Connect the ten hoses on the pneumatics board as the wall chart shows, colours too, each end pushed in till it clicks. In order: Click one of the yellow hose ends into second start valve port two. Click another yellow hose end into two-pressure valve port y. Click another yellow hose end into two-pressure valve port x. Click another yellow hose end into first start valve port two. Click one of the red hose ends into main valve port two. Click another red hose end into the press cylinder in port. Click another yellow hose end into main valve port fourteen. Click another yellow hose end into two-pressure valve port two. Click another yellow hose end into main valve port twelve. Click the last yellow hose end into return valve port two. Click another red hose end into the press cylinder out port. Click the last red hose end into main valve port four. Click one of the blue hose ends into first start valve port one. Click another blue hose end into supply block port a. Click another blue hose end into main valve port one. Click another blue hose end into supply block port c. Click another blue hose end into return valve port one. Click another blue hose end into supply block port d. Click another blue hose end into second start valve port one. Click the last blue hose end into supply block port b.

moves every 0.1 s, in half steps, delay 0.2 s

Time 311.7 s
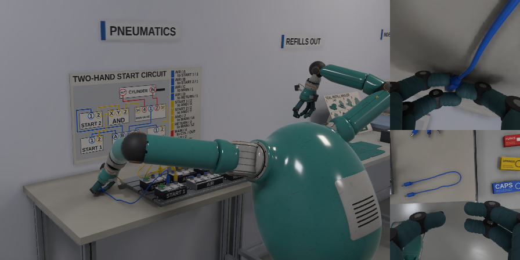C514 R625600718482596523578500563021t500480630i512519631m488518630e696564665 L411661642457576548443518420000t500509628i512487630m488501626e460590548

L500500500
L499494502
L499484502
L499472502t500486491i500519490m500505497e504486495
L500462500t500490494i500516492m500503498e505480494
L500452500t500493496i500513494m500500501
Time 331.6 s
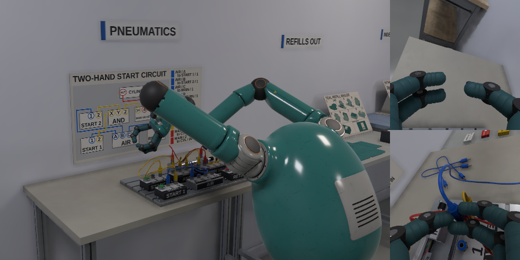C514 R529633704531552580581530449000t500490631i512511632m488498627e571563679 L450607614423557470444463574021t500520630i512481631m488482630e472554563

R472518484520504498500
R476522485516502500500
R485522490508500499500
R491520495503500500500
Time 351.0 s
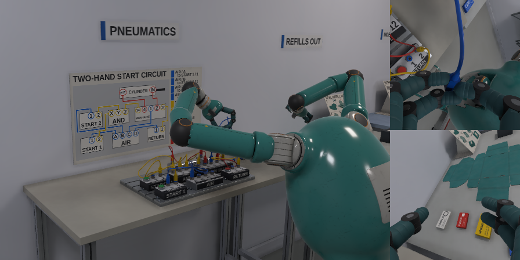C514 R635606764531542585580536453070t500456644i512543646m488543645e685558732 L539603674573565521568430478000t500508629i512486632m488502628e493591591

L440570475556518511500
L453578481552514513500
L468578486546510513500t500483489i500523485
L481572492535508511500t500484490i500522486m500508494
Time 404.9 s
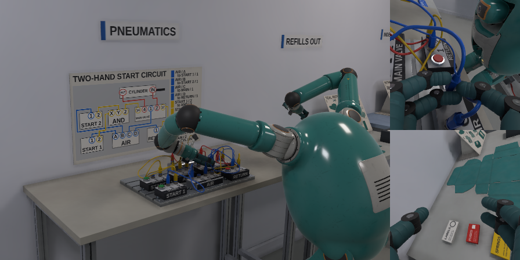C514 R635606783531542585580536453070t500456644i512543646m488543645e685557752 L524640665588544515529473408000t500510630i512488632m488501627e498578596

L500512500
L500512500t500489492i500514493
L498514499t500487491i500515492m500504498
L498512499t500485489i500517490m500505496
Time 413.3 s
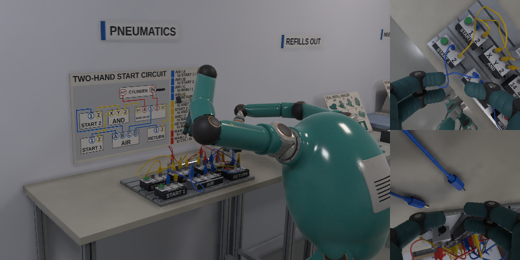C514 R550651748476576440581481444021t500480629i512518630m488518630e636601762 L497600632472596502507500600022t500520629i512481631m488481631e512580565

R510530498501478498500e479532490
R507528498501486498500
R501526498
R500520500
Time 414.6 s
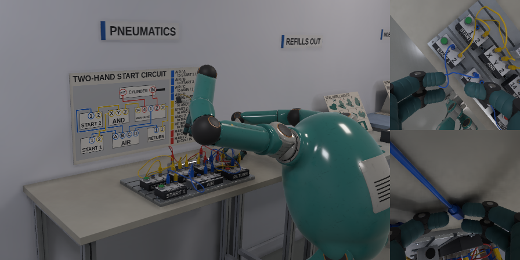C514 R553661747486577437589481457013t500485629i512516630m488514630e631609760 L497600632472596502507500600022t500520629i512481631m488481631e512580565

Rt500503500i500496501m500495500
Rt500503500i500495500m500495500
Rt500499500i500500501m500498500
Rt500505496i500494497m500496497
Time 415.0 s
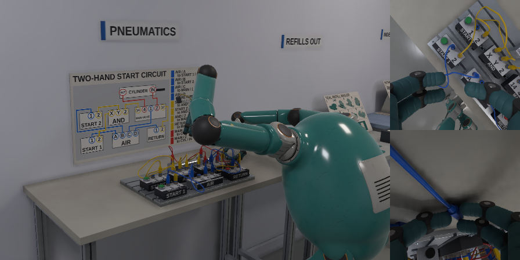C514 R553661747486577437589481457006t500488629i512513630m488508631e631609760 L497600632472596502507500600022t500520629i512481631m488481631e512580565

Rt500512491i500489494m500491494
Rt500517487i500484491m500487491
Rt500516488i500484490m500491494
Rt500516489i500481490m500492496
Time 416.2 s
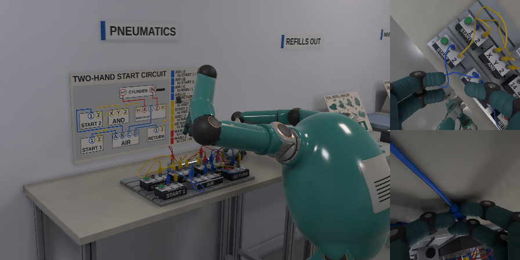C514 R553661747486577437589482457000t500492628i512514630m488498627e631609760 L497600632472596502507500600022t500520629i512481631m488481631e512580565

R500468500t500512492i500482491m500495496
R501456498t500509494i500485493m500498498
R497446500500500503500t500507496i500487494m500499499e506468502
R485432505509504511500e509456505
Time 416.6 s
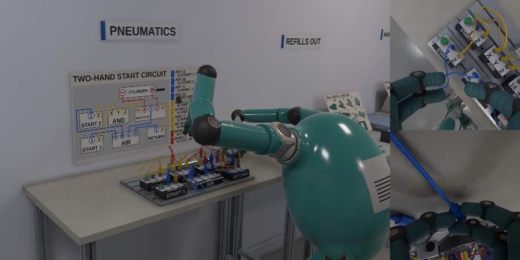C514 R553657747486577437589481457000t500492629i512514631m488499628e632607760 L497600632472596502507500600022t500520629i512481631m488481631e512580565

R472420511517506520500e516450506
R464414514525506529500
R457416516531508532500
R454412516534510534500
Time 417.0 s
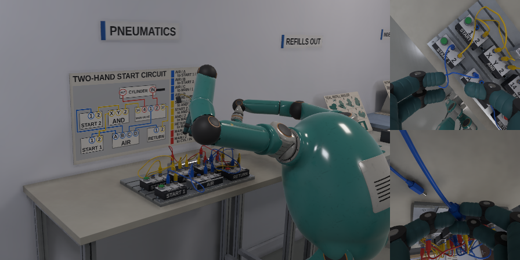C514 R550645748481579441589488455000t500491630i512513631m488499628e634598761 L497600632472596502507500600022t500520629i512481631m488481631e512580565

R454414516535510533500e520446498
R453414518537508534500e512444495
R450416518538508532500
R452420517538510530500
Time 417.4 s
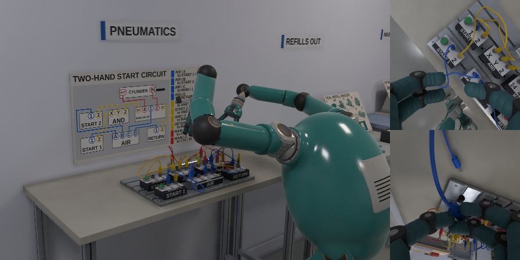C514 R540625752456583466584524451000t500491630i512513631m488499628e638588762 L497600632472596502507500600022t500520629i512481631m488481631e512580565

R452420517539510528500
R449418517540510527500
R447420516540510524500t500509494i500486493m500497498e481454476
R449420517543512524500
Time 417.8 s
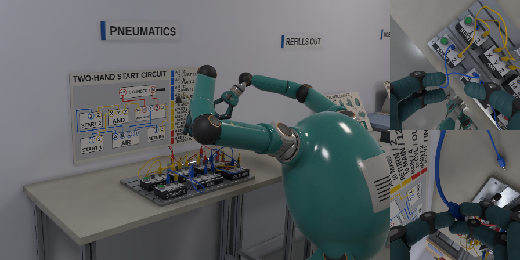C514 R530609756439578489573552456000t500491630i512513631m488499628e638578759 L497600632472596502507500600022t500520629i512481631m488481631e512580565

R450420518543512524500t500511493i500485492m500496497
R450424515540512521500t500513491i500483490m500495495
R454432516535512517500t500514489i500482489m500493494
R461444514523508509500t500516488i500480488m500492494
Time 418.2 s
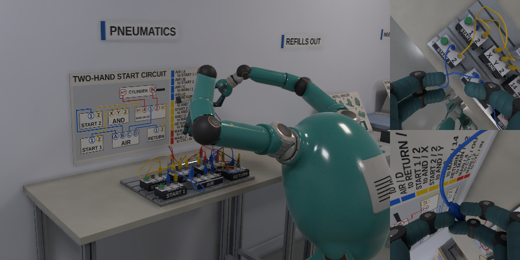C514 R517589761425563520557577473000t500491630i512513631m488499628e634569754 L497600632472596502507500600022t500520629i512481631m488481631e512580565

R471456512512504505500t500517487i500479487m500491493
R484474507t500516488i500480488
R496492502502502501500t500513491i500482490m500494496
Rt500510494i500484492m500497498
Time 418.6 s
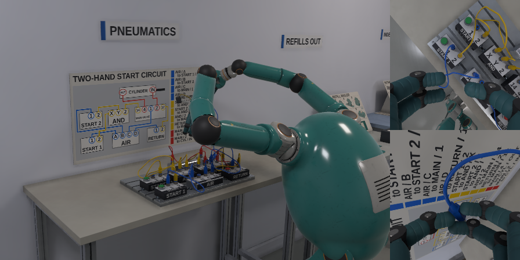C514 R509576765422552535550585485000t500491630i512514631m488499628e626565748 L497600632472596502507500600022t500520629i512481631m488481631e512580565

Rt500508495i500486493m500498498
Rt500510493i500484491m500497497
Rt500509494i500485492
Rt500508495i500486492m500498498
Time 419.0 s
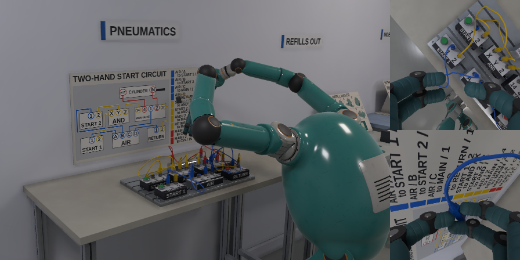C514 R508575765422551536549586485000t500491630i512513632m488499628e626564747 L497600632472596502507500600022t500520629i512481631m488481631e512580565

B500502500
B500505500
B500508500
B500510500
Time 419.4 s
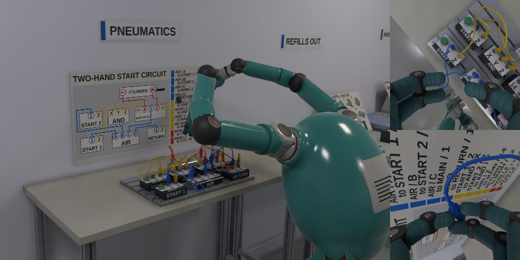C514 R508575765422551536549586485000t500491630i512513632m488499628e625564747 L497600632472596502507500600022t500520629i512481631m488481631e512580565

Rt500510493i500484491m500497497 B500513500
Rt500512492i500483490m500495496 B500515500
Rt500513491i500482489 B500517500
Rt500510494i500485491m500497497 B500520500
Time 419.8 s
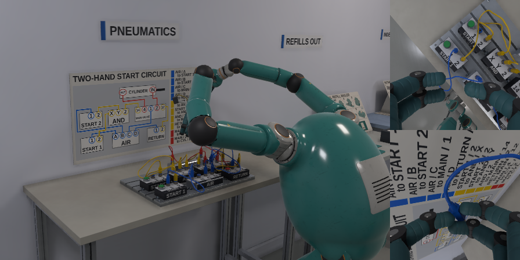C514 R505575763422551536549586485000t500491630i512513632m488499628e622564744 L494600629472596502507500600022t500520629i512481631m488481631e508580562

Rt500508495i500486492m500498498 B500522500
Rt500510494i500484491m500497497 B500524500
Rt500508495i500486492m500498498 B501526500
B501528500
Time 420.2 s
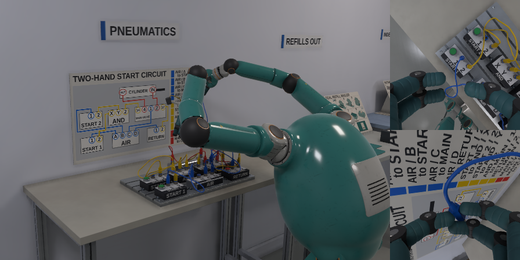C514 R498575757422551536549586485000t500491630i512513632m488499628e616564739 L487600623472596502507500600022t500520629i512481631m488481631e502580557

B500530500
B500531500
Rt500510494i500484491m500497497 B500533500
Rt500512493i500483490m500495496 B500535500
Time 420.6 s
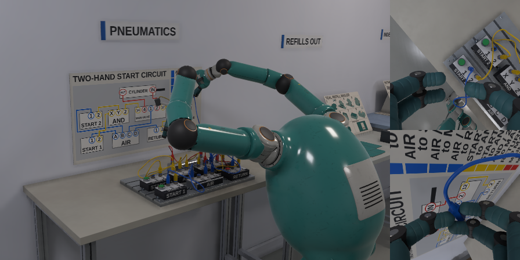C514 R489575750422551536549586485000t500491630i512513632m488499628e606564731 L478600616472596502507500600022t500520629i512481631m488481631e492580549

Rt500511493 B500536500
Rt500508495i500486492m500498498 B500536500
B500538500
B500539500
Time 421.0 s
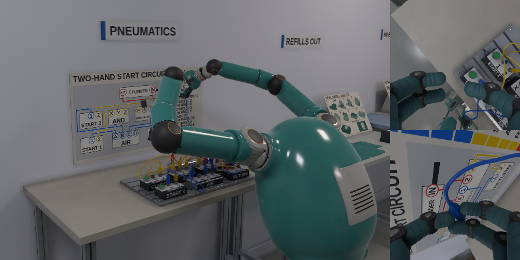C514 R477575740422551536549586485000t500491630i512513632m488499628e595564722 L466600606472596502507500600022t500520629i512481631m488481631e481580540

B501539500
B501539500
B500540500
B500541499
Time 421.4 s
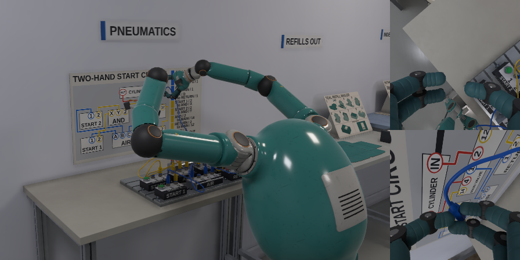C514 R466575731422551536549586485000t500491630i512513632m488499628e582564711 L455600597472596502507500600022t500520629i512481631m488481631e468580529

Rt500510494i500484490m500496497 B500540499
Rt500512493i500482489m500495496 B500540500
Rt500513492 B500539501
B500539500
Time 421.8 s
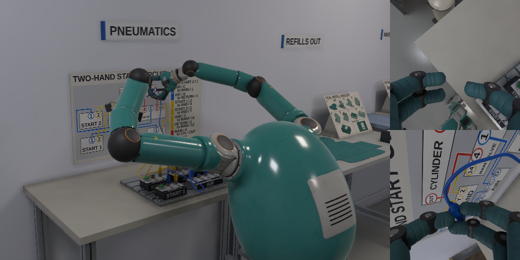C514 R451575718422551536549586485000t500491630i512513632m488499628e569564700 L440600585472596502507500600022t500520629i512481631m488481631e454580518

Rm500494495 B500539500
B500538500
B501536500
Rt500511493m500495496 B501536500
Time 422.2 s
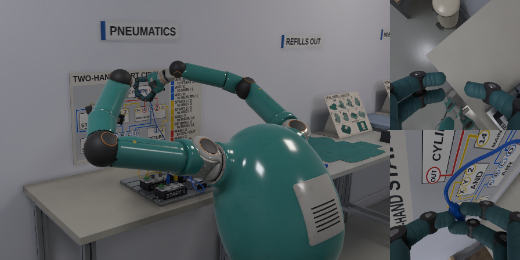C514 R438575708422551536549586485000t500491630i512513632m488499628e555564689 L427600574472596502507500600022t500520629i512481631m488481631e441580507

Rt500507496i500485491m500498498 B500534500
B500533500
Rt500509495 B500531500
Rt500511493i500483489m500496496 B500529500
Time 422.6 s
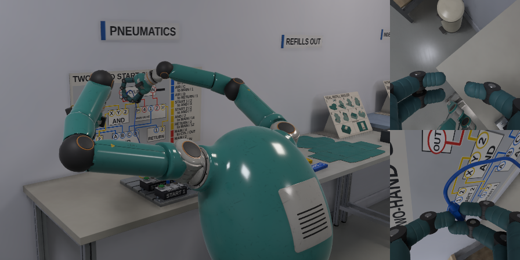C514 R426575698422551536549586485000t500491630i512513632m488499629e543564680 L414600564472596502507500600022t500520629i512481631m488481631e429580497

Rt500512492i500482488m500494495 B500528500
B500526500
B500524500
B500521500
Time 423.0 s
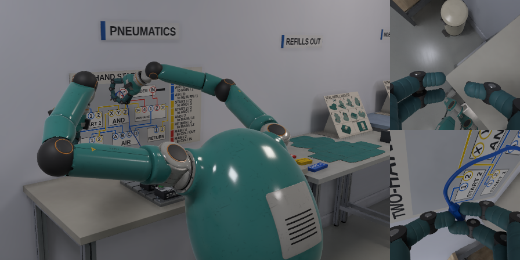C514 R416575690422551536549586485000t500491630i512513632m488499628e533564671 L405600556472596502507500600022t500520629i512481631m488481631e419580489

B500519500
B500517500
B500515500
B500512500
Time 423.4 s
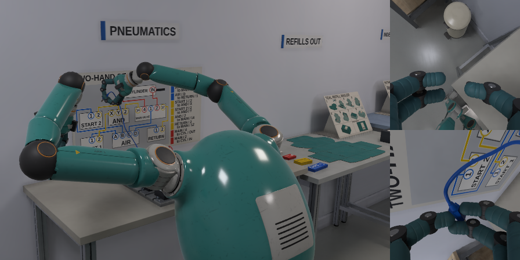C514 R408575683422551536549586485000t500491630i512513632m488499628e526564665 L397600550472596502507500600022t500520629i512481631m488481631e412580483

B500509500
B500507499
B500504500
Rt500511493i500482489m500495496
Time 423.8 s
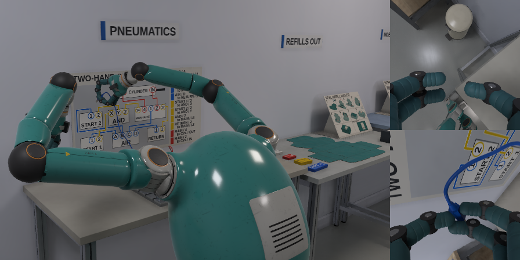C514 R404575680422551536549586485000t500491630i512513632m488499628e522564662 L393600546472596502507500600022t500520629i512481631m488481631e408580480

Rt500507496i500485491m500498498
hold
Rt500508495i500484490m500497497
Rt500510493i500483489m500496496
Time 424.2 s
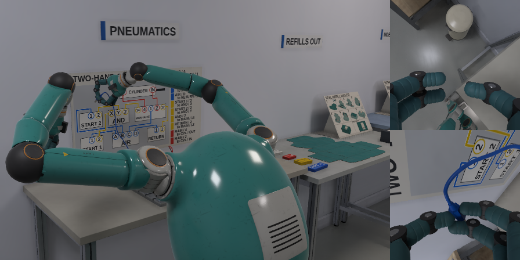C514 R403575679422551536549586485000t500491630i512513632m488499629e521564661 L392600546472596502507500600022t500520629i512481631m488481631e407580479

Rt500512492i500481488m500494495
hold
hold
R519516493505502497500t500511493i500482489m500495496
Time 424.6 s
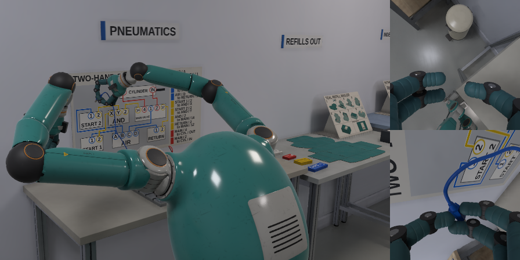C514 R403575679422551536549586485000t500491630i512513632m488499628e521564661 L392600546472596502507500600022t500520629i512481631m488481631e407580479

R539534486509504492500t500507496i500485491m500498498
R555548479516506487500
R565556474523508483500t500509495i500483490m500497497
R567560473525508480500t500511493i500482488m500495496
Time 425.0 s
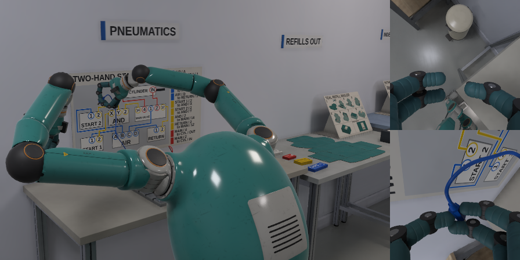C514 R408579678424552539551585487000t500491630i512513632m488499629e524564663 L392600546472596502507500600022t500520629i512481631m488481631e407580479

R567562473525510477500t500513491i500481487m500494494
R567564473525510477500t500515490i500479486m500492494
R569564472524510475500t500517488i500478484m500491492e505486494
R567564473522510474500i500477484m500490492e499486492
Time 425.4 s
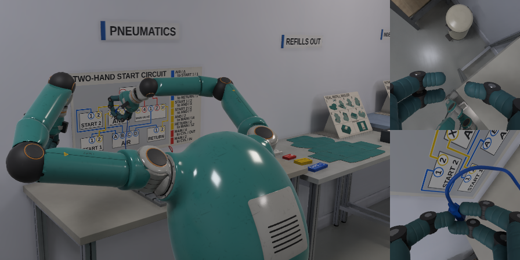C514 R422591672434553553562578498000t500491630i512513632m488499628e531562665 L392600546472596502507500600022t500520629i512481631m488481631e407580479

R567564473522510474500t500518487e489488488
R567566473521510473500
R566566475521510473500
R565566476519512472500
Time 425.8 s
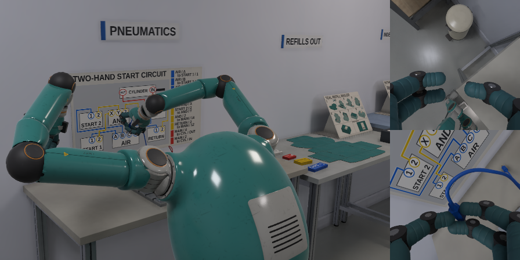C514 R437605667448553567575566506000t500491630i512513632m488498628e531559664 L392600546472596502507500600022t500520629i512481631m488481631e407580479

R563568475518512470500
R562570474518510470500
R559568477516510472500
R546558484510508482500t500516489m500491493e462516483
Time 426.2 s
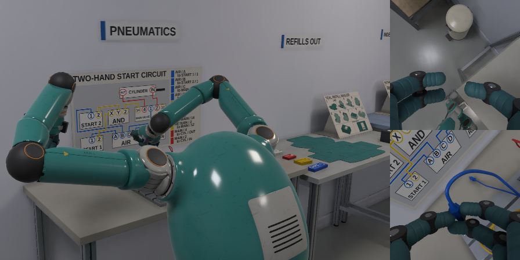C514 R452619661464552578588548508000t500491630i512513632m488498629e525560661 L392600546472596502507500600022t500520629i512481631m488481631e407580479

R528546489505504491500t500513492i500480487m500494495e473506485
R514526493t500514489i500483492e485500490
R504508498498502499500
R502504501
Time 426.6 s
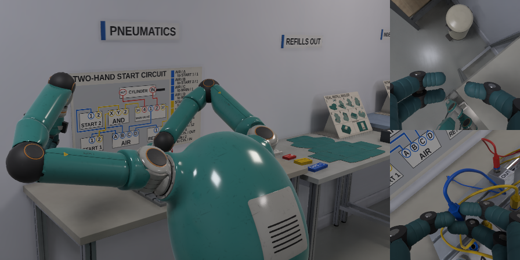C514 R462632658475549584594534508000t500491630i512513632m488498629e516563657 L392600546472596502507500600022t500520629i512481631m488481631e407580479

hold
hold
hold
R503498490504498501500e490492487
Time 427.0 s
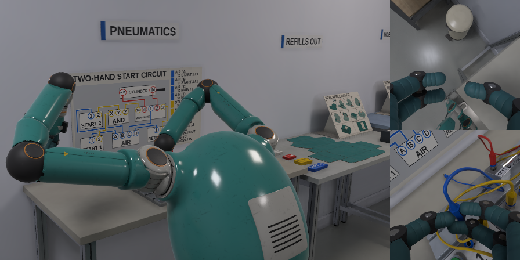C514 R462633657476550583594534506000t500491630i512513632m488498629e516563657 L392600546472596502507500600022t500520629i512481631m488481631e407580479

R507496480508498499500e481484473
R508500470508498499500e470480456
R507508464507500501500e465480452
R505520475504500501500e468486457
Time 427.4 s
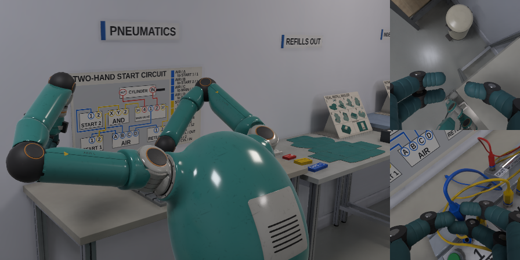C514 R463632654476547585594533509000t500491630i512513632m488498629e514561654 L392600546472596502507500600022t500520629i512481631m488481631e407580479

R504532493t500513491i500484492m500495496
R499532502t500514490
R495530503t500515489i500483491m500494495
R492522503
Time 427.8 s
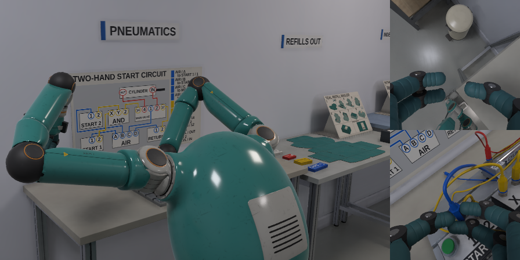C514 R464637650475544586594533510000t500491630i512513632m488498629e507559646 L392600546472596502507500600022t500520629i512481631m488481631e407580479

R492514503
R488506505
R485502508
R486502507
